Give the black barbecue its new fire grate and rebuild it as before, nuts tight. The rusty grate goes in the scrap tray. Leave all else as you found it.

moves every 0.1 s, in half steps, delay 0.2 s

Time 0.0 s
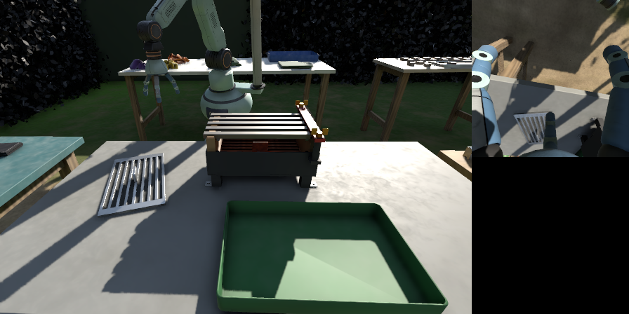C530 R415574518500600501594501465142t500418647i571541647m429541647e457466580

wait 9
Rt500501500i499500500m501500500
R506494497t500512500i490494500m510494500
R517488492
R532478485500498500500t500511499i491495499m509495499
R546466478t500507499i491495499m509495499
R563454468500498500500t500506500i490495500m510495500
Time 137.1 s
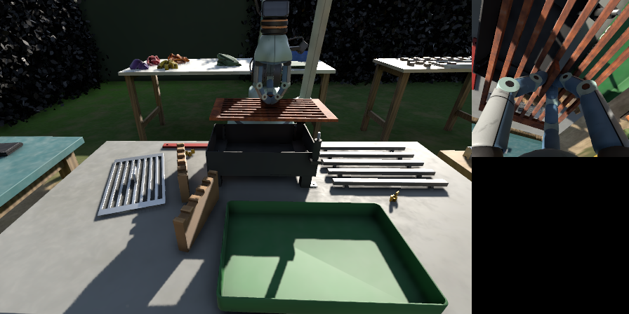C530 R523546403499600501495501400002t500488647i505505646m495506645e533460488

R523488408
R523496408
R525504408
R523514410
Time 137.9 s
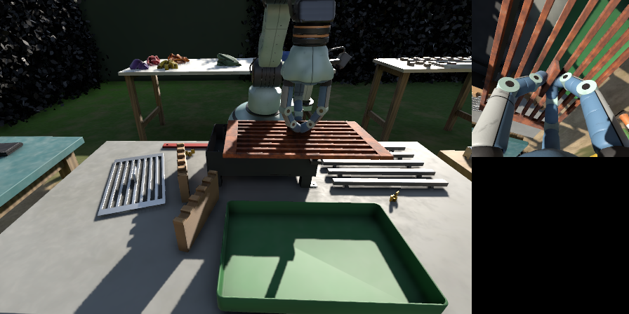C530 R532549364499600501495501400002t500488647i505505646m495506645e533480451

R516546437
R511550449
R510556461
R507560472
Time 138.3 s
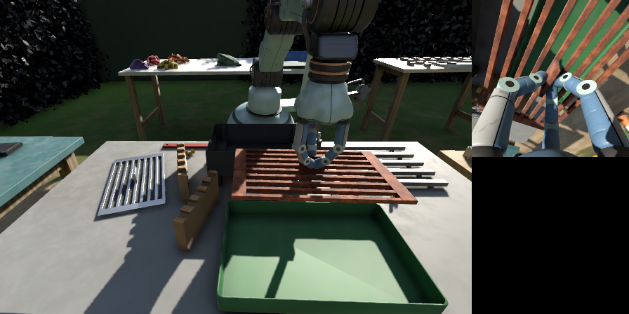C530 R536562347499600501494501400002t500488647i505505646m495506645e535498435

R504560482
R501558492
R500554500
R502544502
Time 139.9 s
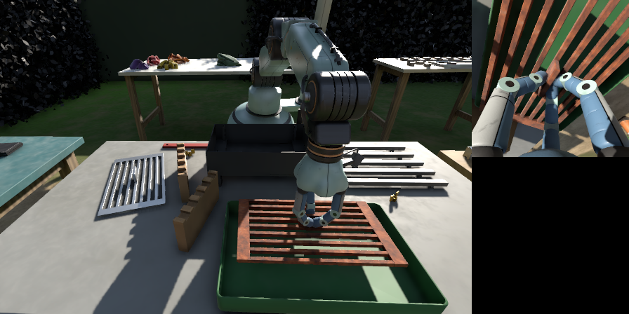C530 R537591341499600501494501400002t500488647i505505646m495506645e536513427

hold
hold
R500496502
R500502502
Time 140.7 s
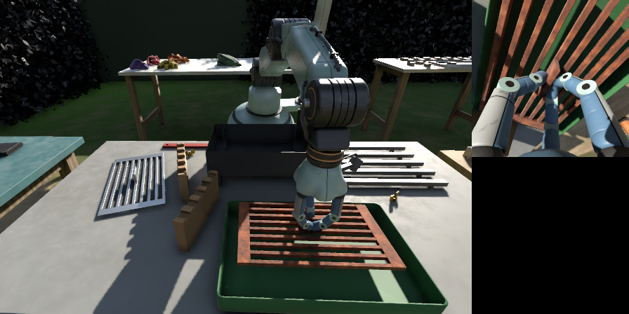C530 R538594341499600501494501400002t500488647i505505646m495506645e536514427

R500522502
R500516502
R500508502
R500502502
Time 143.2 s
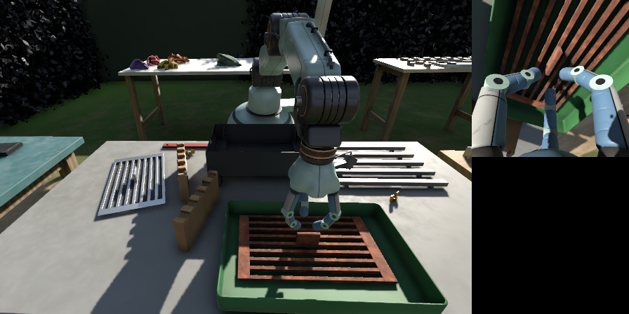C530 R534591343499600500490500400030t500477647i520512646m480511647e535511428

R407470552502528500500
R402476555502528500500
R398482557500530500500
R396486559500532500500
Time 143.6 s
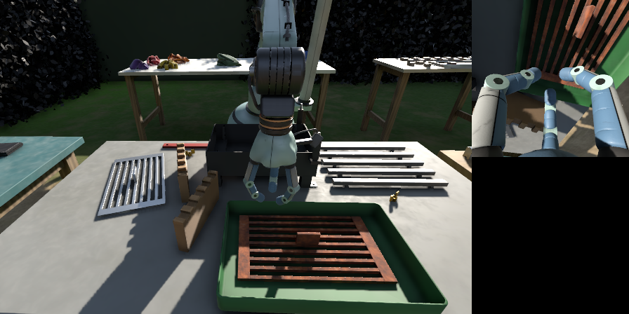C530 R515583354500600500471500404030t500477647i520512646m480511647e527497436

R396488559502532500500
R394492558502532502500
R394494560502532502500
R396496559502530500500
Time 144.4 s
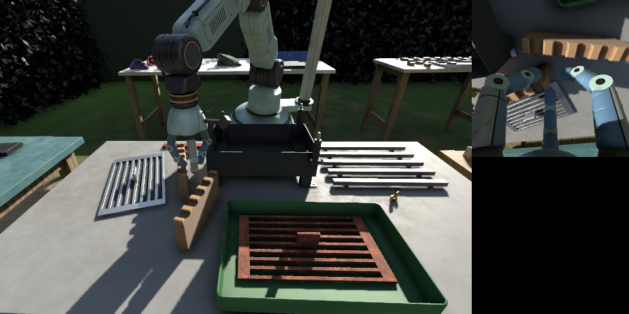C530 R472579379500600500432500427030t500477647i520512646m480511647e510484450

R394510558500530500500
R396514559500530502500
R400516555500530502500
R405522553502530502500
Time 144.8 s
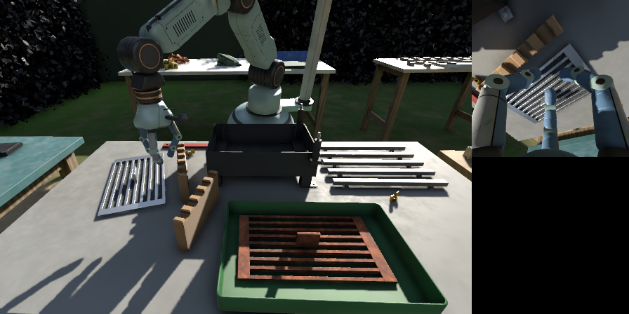C530 R446581394500600500415501447030t500477647i520512646m480511647e500484454

R411530550502526502500
R419538545500524500500
R437544534500518500500
R458548524500512502500
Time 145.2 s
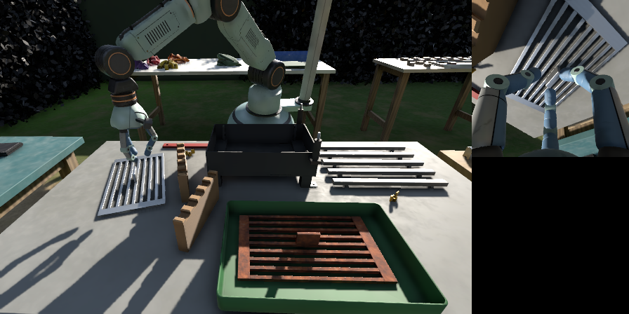C530 R428585404500600501407500465030t500477647i520512646m480511647e489489457

R479540512500508502500
R493526505
R500512502
R500504500
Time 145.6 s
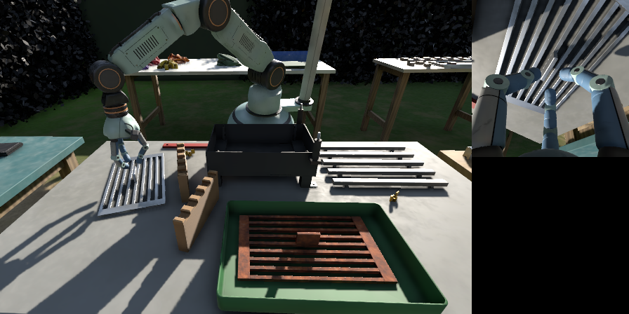C530 R417596410500600501403500475030t500477647i520512646m480511647e481495457

hold
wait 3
R500500498
hold
R500502498
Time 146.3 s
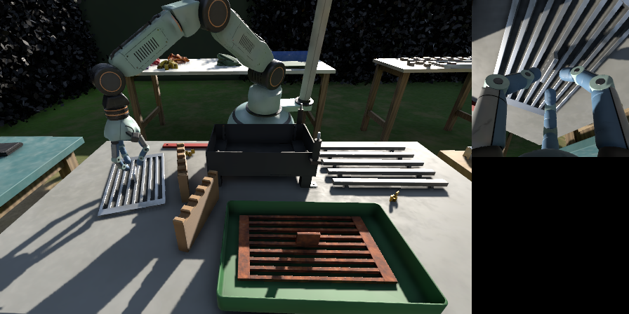C530 R417597411500600501403500475030t500477647i520512646m480511647e481496457

hold
R500500500
hold
R500504500
R502514500500498500500
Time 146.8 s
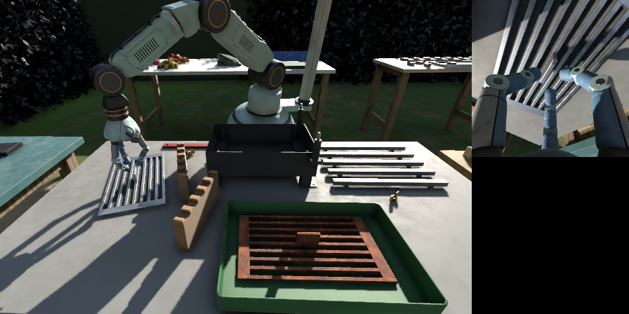C530 R417597410500600501403500475030t500477647i520512646m480511647e481496456

R502526500
R500534500500498500500
R500534500
R500526500
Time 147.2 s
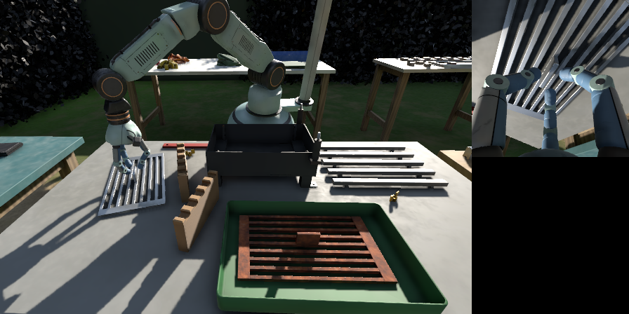C530 R418601410500600501403500474030t500477647i520512646m480511647e480497456

R500514500
hold
hold
hold
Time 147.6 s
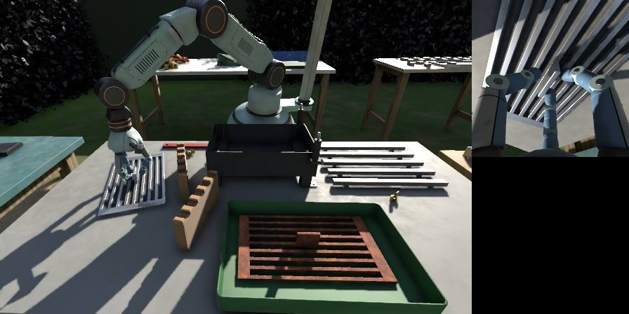C530 R418605410500600501404500474030t500477647i520512646m480511647e479499455

Rt500505500i496498500m505497500
hold
Rt500505500i496497500m505497500
Rt500505500i496497500m505497500
Rt500505500i496497500m505497500
Rt500505500i496498500m505497500
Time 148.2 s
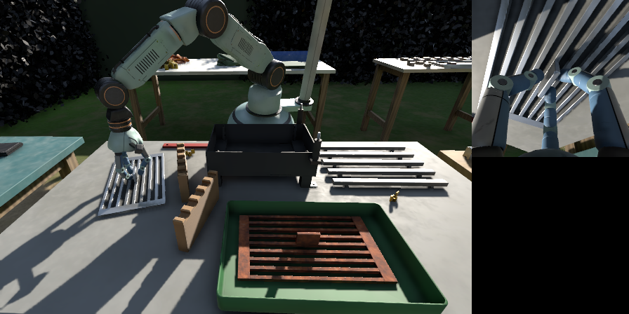C530 R418606410500600501404500474021t500482647i516510647m485509647e479499455

Rt500505500i496498500m506497499
Rt500500499i495497500m506496499
Rt500500499i500500499m506496499
Ri501500499m506495499
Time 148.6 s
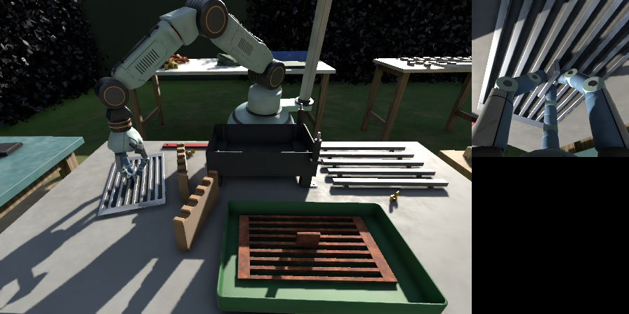C530 R418605410500600501404500474012t500486647i513508647m489507648e479499455

Rt500506498i494496497m506495496
Rt500516492i480488488m518488486
Rt500525485i470482477m528482474
Rt500527482i471482475m529480472
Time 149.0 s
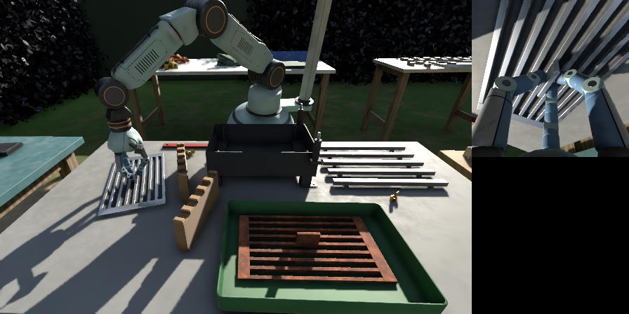C530 R417606410500600501404500474010t500485647i512507646m493506648e479499455

R500496500t500526483i472482475m527481473
R500490500m528481472
R500482500m528481473
R500470500
R500464500
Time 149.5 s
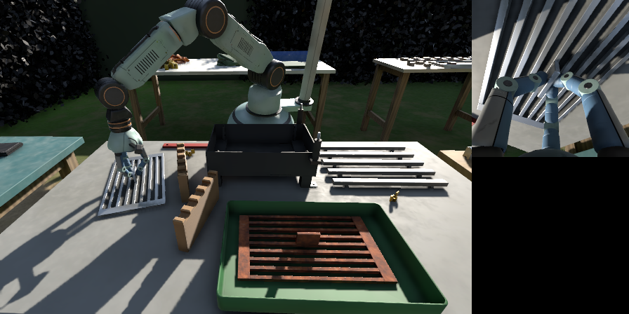C530 R418606410500600501404500474002t500488646i506505644m496505646e479499455

R500466500
R502466500
hold
hold
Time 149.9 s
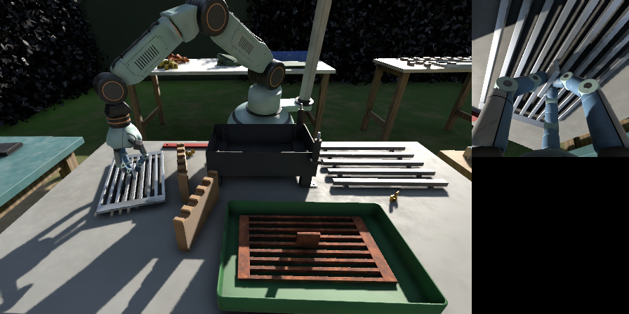C530 R418602410500600501404500474002t500487646i506505644m496505645e480498455

hold
R500488500
R500484500
R500480502
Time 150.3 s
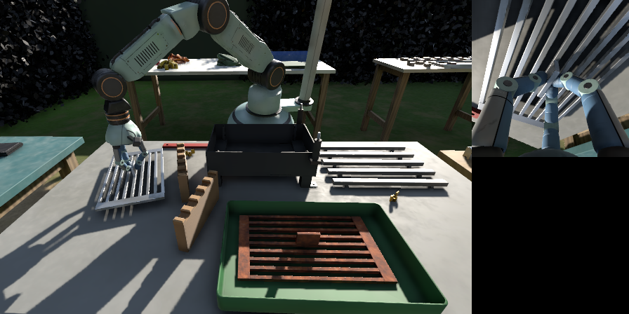C530 R418600410500600501404500474002t500487646i506505644m496505645e481497456

R502470502
R502456502
R502442500
R502430500
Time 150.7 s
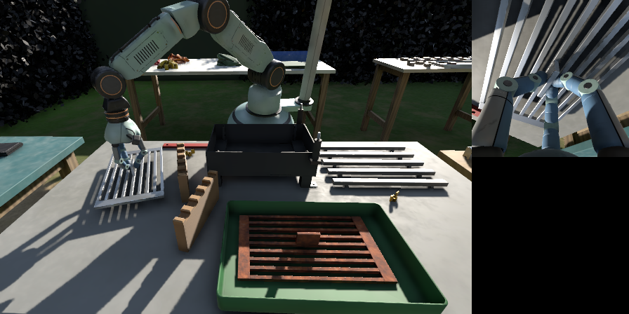C530 R417598410500600501404500474002t500487646i506505644m496505645e481496456

R510424503500496498500
R522420504500492500500
R538424506500488500500
R552430507500482500500
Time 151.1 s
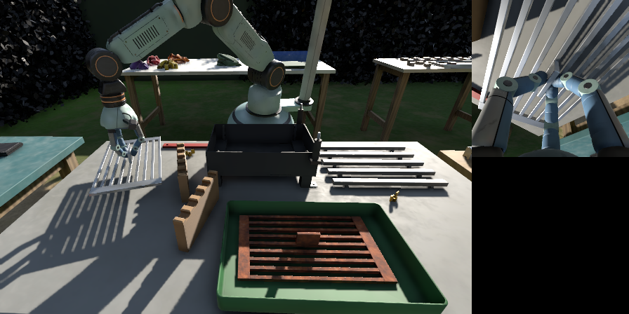C530 R418586410500600501404500473002t500487646i506505644m496505645e484491459

R563440510500478498500
R571448511500476498500
R579454509502472500500
R583458512502470500500
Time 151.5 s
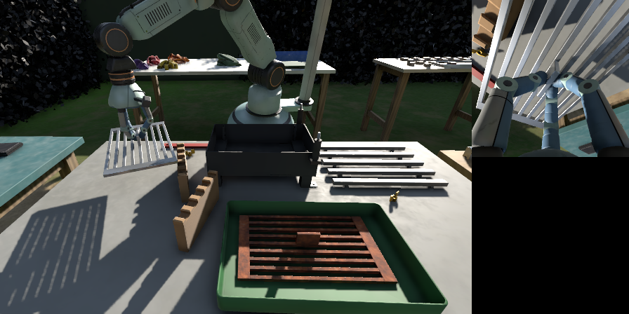C530 R428573411500600500408500461002t500487646i505505644m496505645e493481463

R587464512500468498500
R591468513500468498500
R595470513500468498500
R597472513500466498500
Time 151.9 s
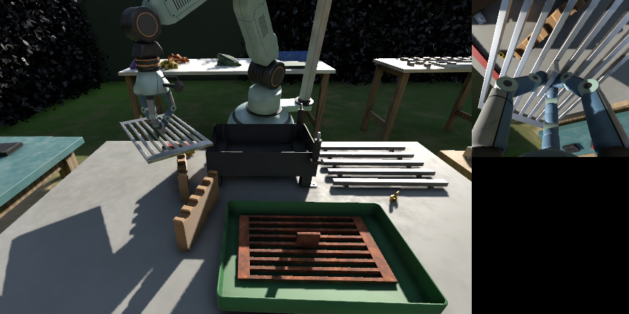C530 R446566413499600500419500441002t500487646i506505644m496505645e507471469

R595474513500466498500
R597476513502466498500
R597476513502466498500
R595476513500466498500
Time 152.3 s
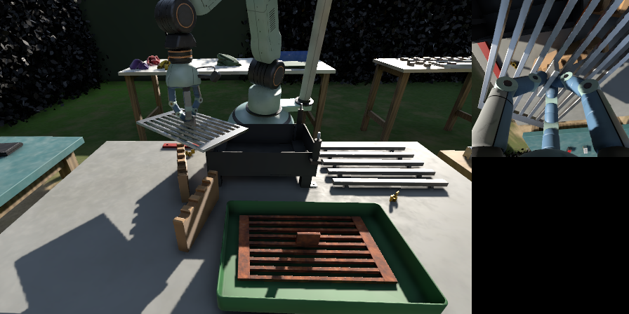C530 R467562416499600500437500423002t500487646i506505644m496505645e520464477

R595476513500464498500
R595478513500466500500
R593480511500466498500
R591482513500468498500
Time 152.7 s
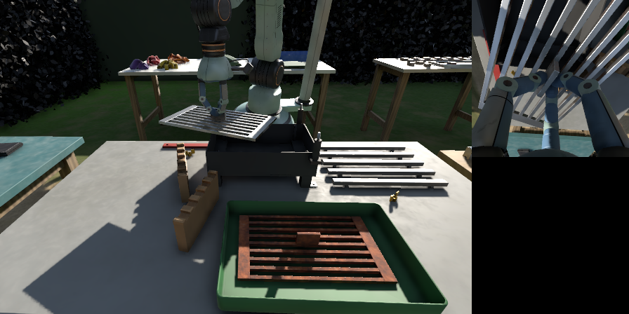C530 R489559418499600500460500408002t500487646i506505644m496505645e530460487

R581488512500472498500
R568498508502476498500
R554514505502480498500
R538530506500486498500
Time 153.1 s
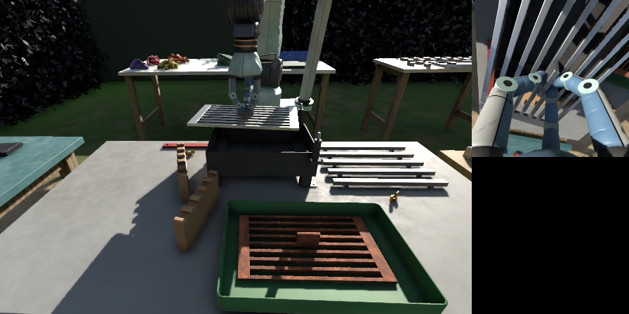C530 R508557421499600500483500402002t500487646i506505644m496505645e534458496

R524536504500492498500
R512536501500496500500
R506528501
R502514500
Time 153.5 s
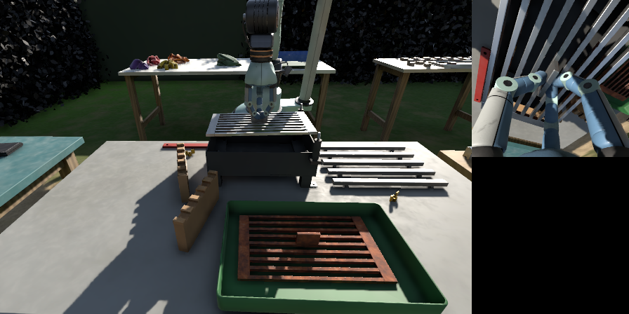C530 R517563422500600500494500400002t500487646i506505644m496505645e534458496

R500500502
hold
R500490500
hold
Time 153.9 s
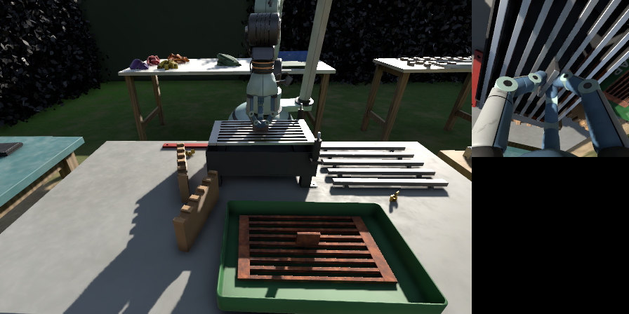C530 R518571422499600500495500400002t500487646i506505644m496505645e534459493

hold
R500492502
R500498502
R500502502
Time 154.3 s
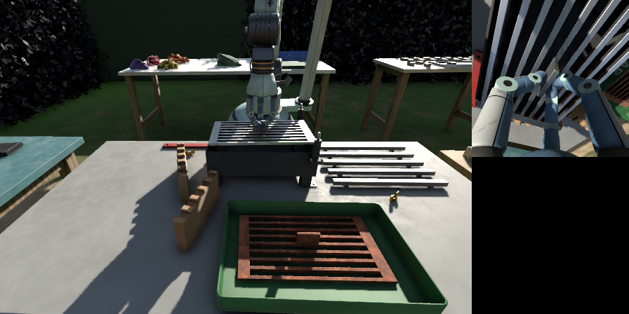C530 R518571422499600500495500400002t500487646i506505644m496505645e534459493

R500502500
R500500502
R502500502
R502500502
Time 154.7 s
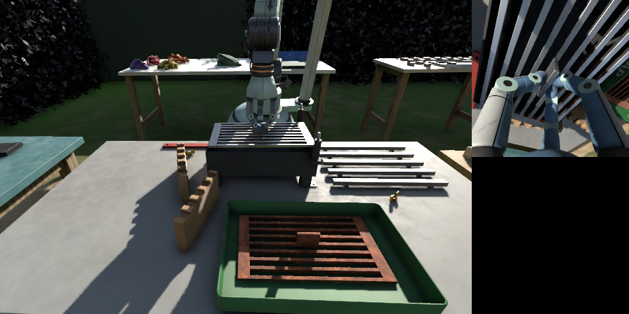C530 R518573422499600500495500400002t500487646i506505644m496505645e533459491

R500500500
R500500500
R500502502
R500502502
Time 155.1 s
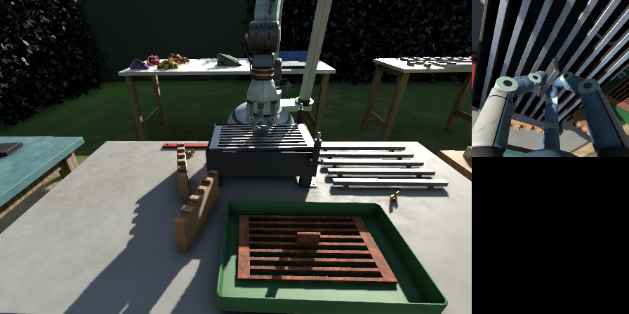C530 R518575422499600500495500400002t500487646i506505644m496505645e533459490

R500500500
R500500500
R500500502
R500500502
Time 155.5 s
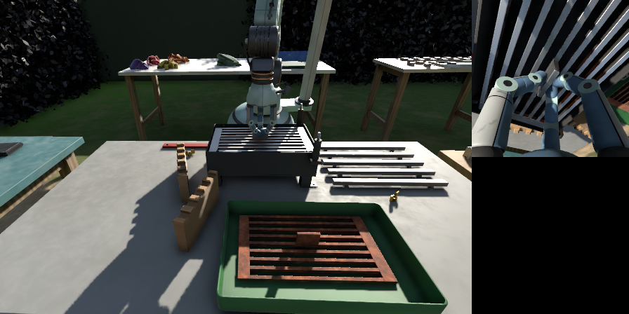C530 R518577422499600500495500400002t500487646i506505644m496505645e533460488

R500500500
R500502500
R500502500
R500502502
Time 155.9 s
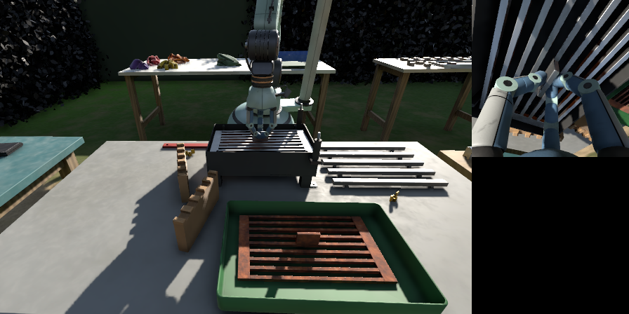C530 R518580422499600500495500400002t500487646i506505644m496505645e533460487

R500500502
R500500500
R500500500
R500502502
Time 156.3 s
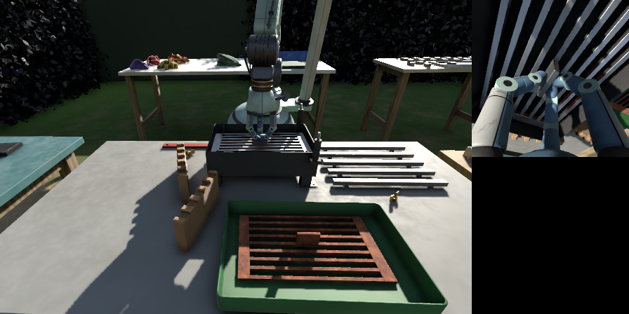C530 R518583422500600500495500400002t500487646i506505644m496505645e532461485

R500502502
R502500500
R502500500
R500500502
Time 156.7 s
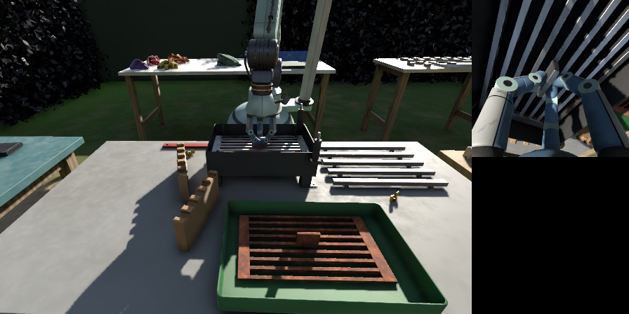C530 R518585422500600500495500400002t500487646i506505644m496505645e532461483

R500502502
R500502500
R500500500
R500500500
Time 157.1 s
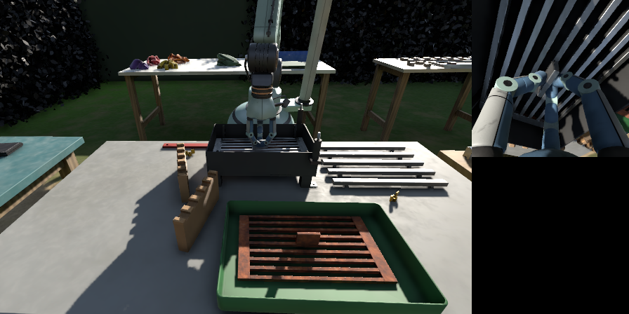C530 R518587422500600500495500400002t500487646i506505644m496505645e532462482

hold
hold
R500490500
hold
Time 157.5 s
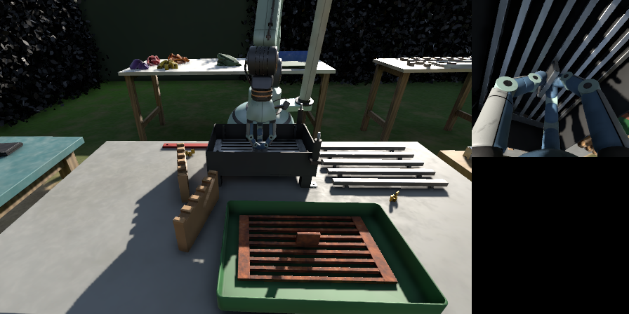C530 R518589422500600500495500400002t500487646i506505644m496505645e531462480

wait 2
R500500502t500518490i481488486m520487484
Rt500504498i495497497m505497497
Rt500498500i502501500m498501500
Rt500496500i504501500m496501500
Rt500494500i507503500m491503500
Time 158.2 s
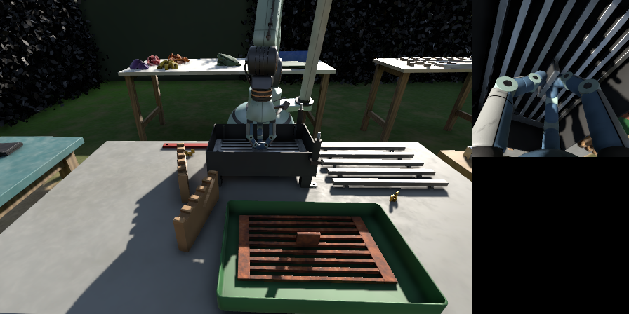C530 R518589422499600500495500400003t500487646i506505645m495505646e531462480

Rt500480499i519509501m478510500
Rt500484500i524511501m474512500
Ri517508501m482509500
Ri507504501m493503500
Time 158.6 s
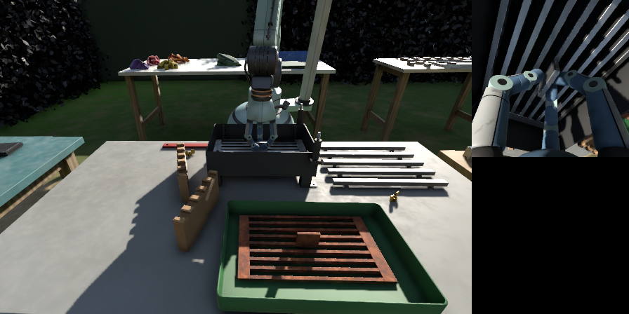C530 R518589422500600500495500400021t500478647i514509645m487509646e531462480

Rm500500501
R500498500
R500492500
R500478500
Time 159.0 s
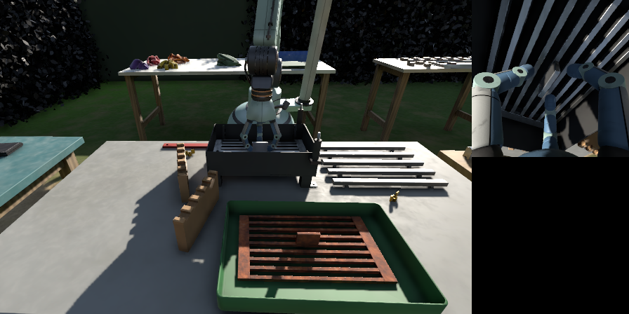C530 R518589422500600500495500400052t500467647i529517646m470517646e531462480

R498458500
R492444497500494500500
R475444492500476500500
R455454488500458500500
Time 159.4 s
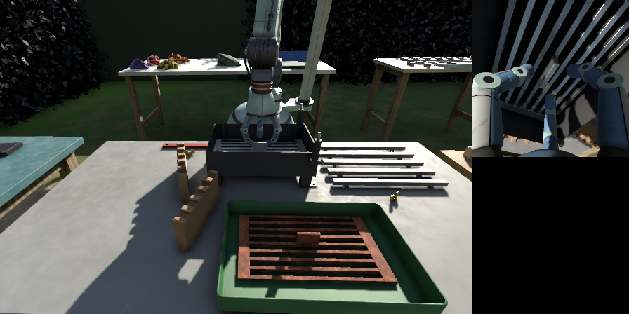C530 R518582422500600500496500400051t500467647i529517647m471517647e532461484

R433466482500440500500
R418478476500426500500
R410488476502418500500
R408492475500416502500
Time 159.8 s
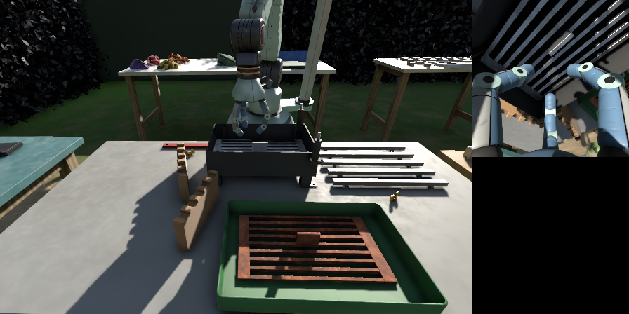C530 R506573419500600500532500405051t500467647i529517647m471517647e532460487

R408494475500416502500
R410496476500414502500
R410500474500414502500
R412506476500418502500
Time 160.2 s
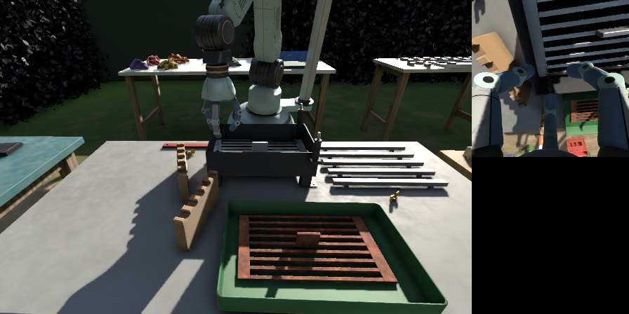C530 R486571414500600501582500443051t500467647i529517647m471517647e525463479

R416518478498422502500
R424532479498430502500
R445544485500448502500
R467548491500466502500
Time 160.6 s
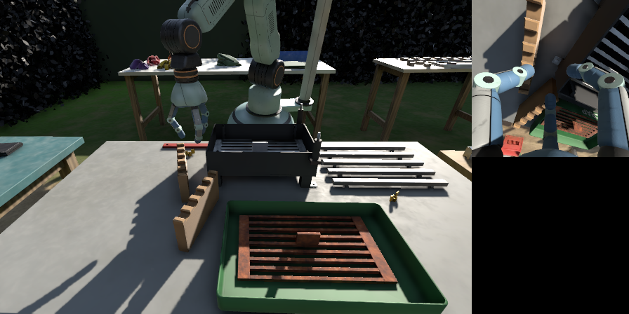C530 R467574409500600501600500500051t500467647i529517647m471517647e516469470

R486538495500484500500
R496524498
R500512500
hold
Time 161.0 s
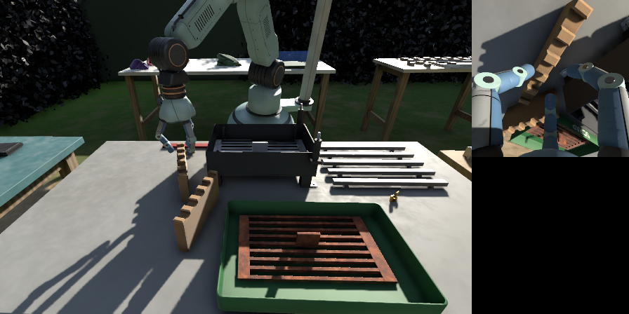C530 R460582407500600501598500522051t500467647i529517647m471517647e509474463

hold
R500506500
R500516500
R500528500
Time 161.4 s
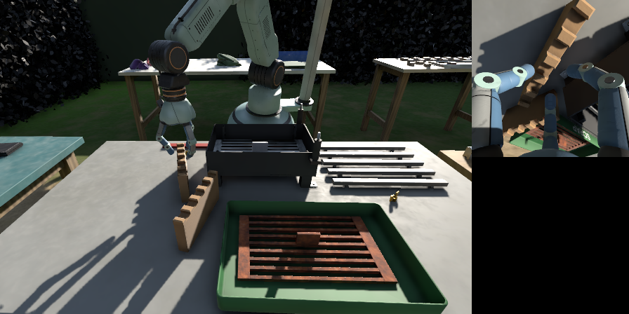C530 R460584407500600501598500522051t500467647i529517647m471517647e508475463

R500536500
R500536500
R500530500
R500524500
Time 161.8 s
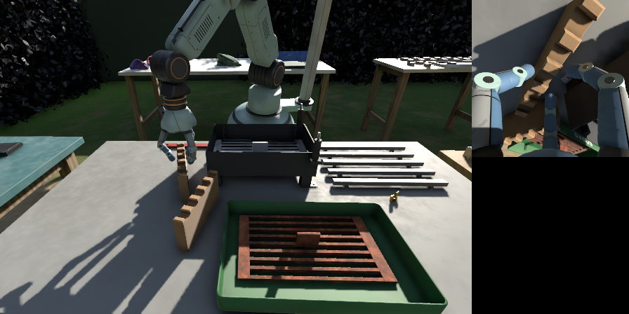C530 R460590407500600501598500522051t500467647i529517647m471517647e507477461

R500516500
R500508500
hold
hold
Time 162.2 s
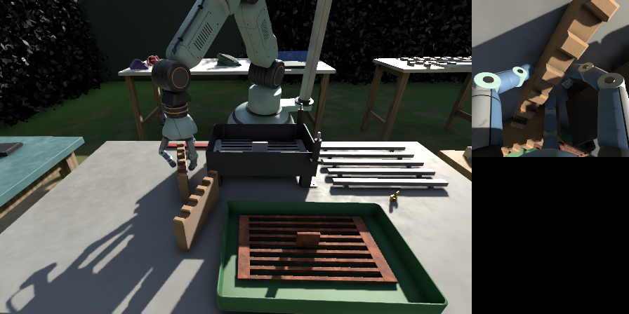C530 R460595407500600501598500522051t500467647i529517647m471517647e506479459

Rt500506500i495497500m506497500
Rt500512500i490494500m511494500
Rt500512500i490494500m511493500
Rt500506500i489494500m511493499
R500500500t500502498i497498498m504498497
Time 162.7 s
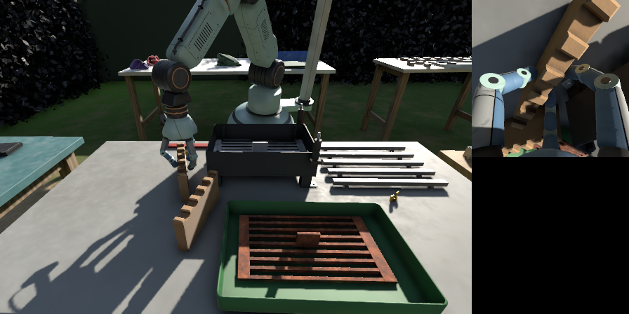C530 R460595407500600501598500522042t500472647i525515647m475515647e506479459

Rt500513493i487492492m514491491
Rt500525487i478486484m523485483
Rt500529484i475483481m525483481
Ri482484486m518483486
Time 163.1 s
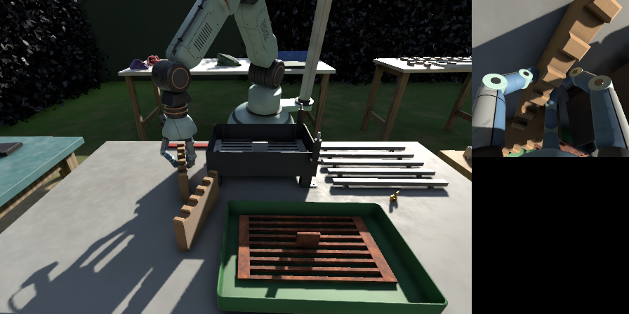C530 R460595407500600501598500522024t500475646i515511644m486510644e505479459

R500492500t500531483i489483490m512482489
R500486500t500528485i483484486m517484485
R500478500t500528486
R500470500
